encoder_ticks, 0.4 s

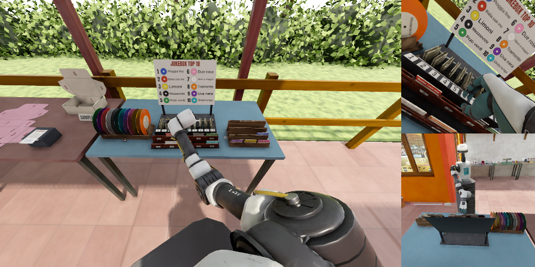R joints 36 1 74 -19 -70 28, 638 -300 111, 9 -6 -99, 88 -47 10, 13, tips 15 33 124, 24 61 125, 7 61 125, -10 40 66, -22 39 60. Torso joints 355. Base. Head -32 43. Camera 78 -47 680, 60 -38 -70, -52 -85 2
2462,2065,2885,1833,1252,2364,13,15,33,124,24,61,125,7,61,125,-10,40,66,-22,39,60,355,0,0,2048,1690,2538

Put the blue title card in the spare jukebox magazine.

2375,2228,3006,2004,1220,2338,13,15,33,124,24,61,125,7,61,125,-10,40,66,-21,39,59,355,0,0,2048,1690,2538
